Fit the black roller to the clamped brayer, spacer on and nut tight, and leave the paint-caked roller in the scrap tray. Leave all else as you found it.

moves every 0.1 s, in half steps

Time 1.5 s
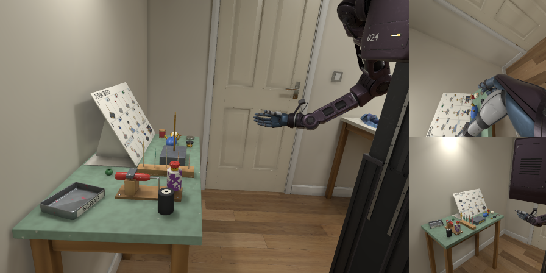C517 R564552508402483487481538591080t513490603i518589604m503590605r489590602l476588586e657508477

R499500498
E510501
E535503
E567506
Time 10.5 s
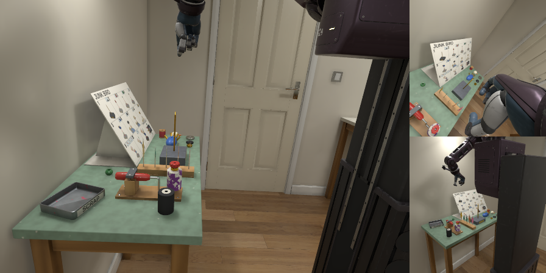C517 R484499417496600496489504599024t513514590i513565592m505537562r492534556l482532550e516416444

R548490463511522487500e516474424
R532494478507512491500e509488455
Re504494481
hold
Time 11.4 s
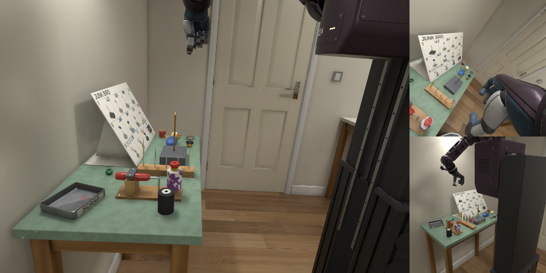C517 R489498414500600500497500600024t513514590i513565592m505537562r492534556l482532550e518412434

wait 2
R502498498
hold
B502500500
B509503500
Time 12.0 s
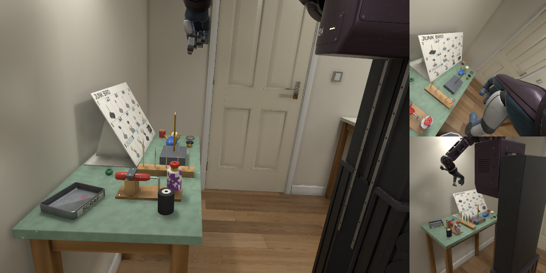C517 R489498414500600500497500600024t513514590i513565592m505537562r492534556l482532550e518412434

B518506500
B521506500
B513504500
hold
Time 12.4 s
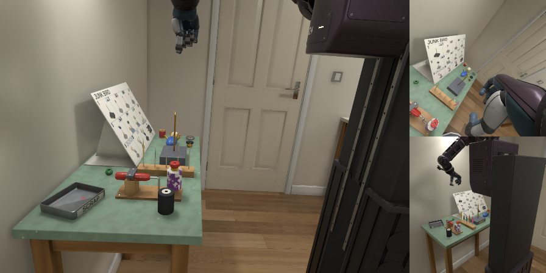C517 R481499411501600500497500600024t513514590i513565592m505537562r492534556l482532550e511412432

hold
hold
hold
hold
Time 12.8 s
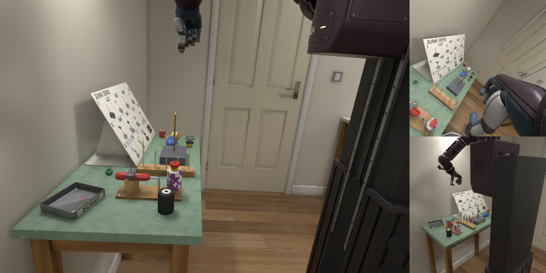C517 R484498412500600500497500600024t513514590i513565592m505537562r492534556l482532550e511412432

hold
hold
hold
hold
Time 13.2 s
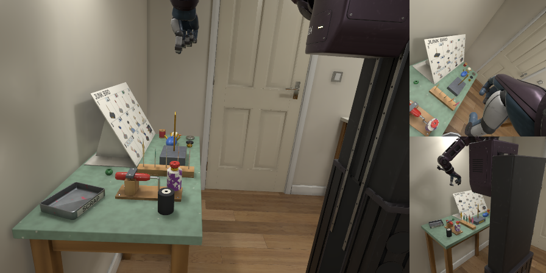C517 R482498412500600500497500600024t513514590i513565592m505537562r492534556l482532550e511412432

R504500498
R500508498e500508500
R500516498e500518500
R502528500e500528500
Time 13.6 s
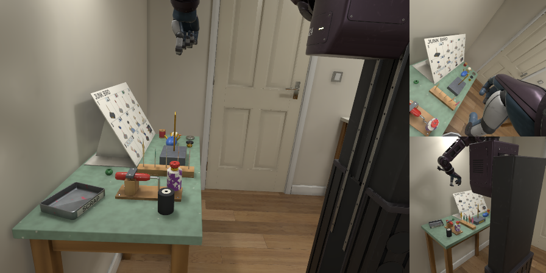C517 R482500412500600500497500600024t513514590i513565592m505537562r492534556l482532550e511414432

R502536500e500536500
R502546500e498544500
R502554498e496552498
R502554498e498552498
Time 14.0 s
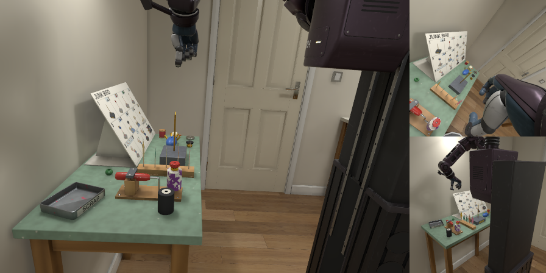C517 R483508412500600500497500600024t513514590i513565592m505537562r492534556l482532550e511422432

R502552498e500550498
R502546498e500548500
R504546498e500548500
R502546498e500548500
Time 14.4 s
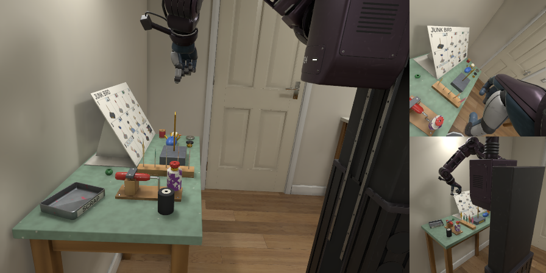C517 R483517412500600500497500600024t513514590i513565592m505537562r492534556l482532550e511431432

R502548498e500550500
R502548498e500550500
R502548498e500548502
R502548500e500548500
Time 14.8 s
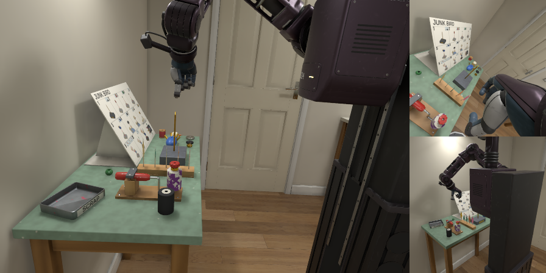C517 R483527412500600500497500600024t513514590i513565592m505537562r492534556l482532550e510440432

R502546500e500546500
R502546500e500546500
R502544498e500544500
R502542498e500544500
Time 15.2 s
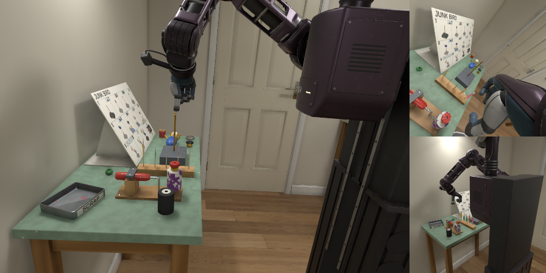C517 R483536412500600500497500600024t513514590i513565592m505537562r492534556l482532550e510449432

R502542498e500544500
R502544498e500546500
R502546500e500548500
R502548500e500548500
